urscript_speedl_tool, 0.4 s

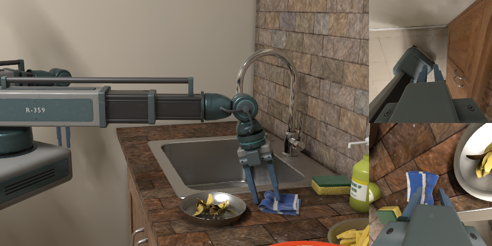R 209 464 1074, 27 96 -7, -92 28 27, 44. L -425 473 1552, 1 100 0, 96 -1 28, 16. Camera 486, 0 25 97, 100 0 0

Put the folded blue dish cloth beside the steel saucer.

speedl(in_tool([0.000, 0.006, -0.006, 0.06, 0.00, 0.00]), a=5) # right
rq_move(115) # right
speedl(in_tool([0.000, 0.000, 0.000, 0.00, 0.00, 0.00]), a=5) # left
rq_move(204) # left
